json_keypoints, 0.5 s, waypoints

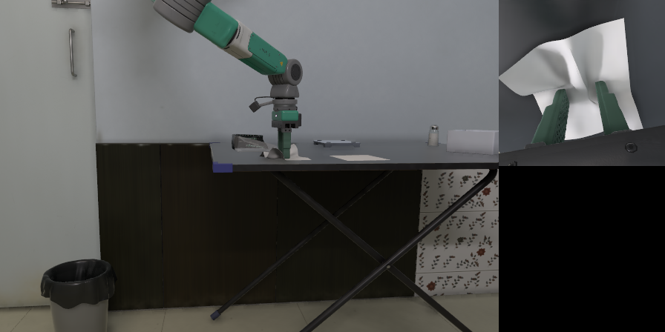R 390 -119 763, 1 0 -100, -8 100 0, 31. Base. Camera 168 -1208 874, 11 98 -13, 99 -11 1
{"arm": {"points": [389.6, -119.4, 883.1, 392.3, -144.9, 763.1, 388.2, -93.9, 763.1]}, "base": [0.0, 0.0, 0.000]}

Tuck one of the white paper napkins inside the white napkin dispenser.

{"arm": {"points": [389.4, -119.7, 881.1, 391.0, -140.2, 761.1, 387.7, -98.9, 761.2]}}
